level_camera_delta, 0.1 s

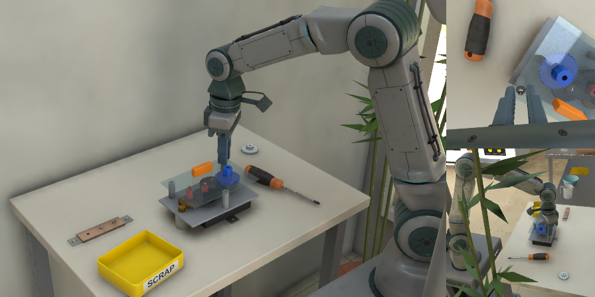R 19 671 1159, 0 100 -1, -25 -1 -97, 15. Camera 1617, 1 49 87, 100 -2 0

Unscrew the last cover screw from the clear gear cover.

R500500500500488500500
